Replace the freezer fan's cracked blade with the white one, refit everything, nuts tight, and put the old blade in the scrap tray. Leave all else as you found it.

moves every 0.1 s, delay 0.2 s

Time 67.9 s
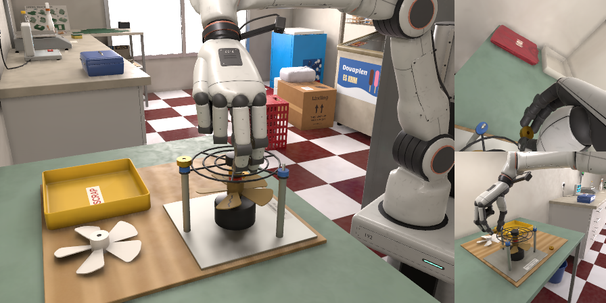C522 R508564407502600500513500401016t521549676i534586677m509587678r485561579l469560572e597507473

R464514483499514502500t501519494i498492497
R470518486499514502500
R474523488499513502500
R479528489499512503500
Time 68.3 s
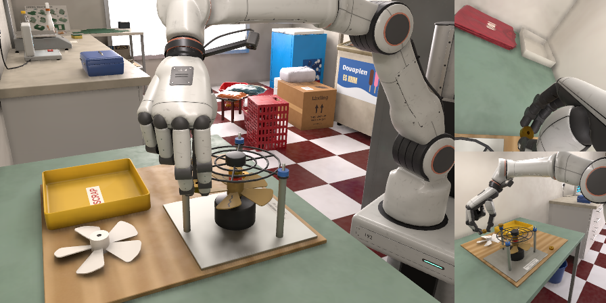C522 R490570398503600501493501400016t521548676i533585677m508586677r485561579l469560572e584514467

R482533491500512502500t501520493
R487538493500511502500
R491542496499510502500
R495541498499507502500
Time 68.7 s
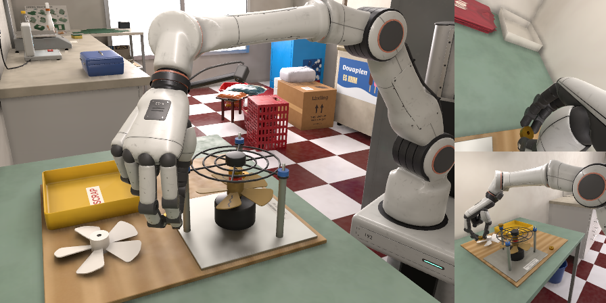C522 R481583394502600501475501403016t521548676i533585677m508586677r485561579l469560572e580517465

R498536499500505501500t501521493i499491497m500488495
R500526500500503501500
R501515501t501518494i499492497m500489495
R502507501t500508498i499497499m500495498
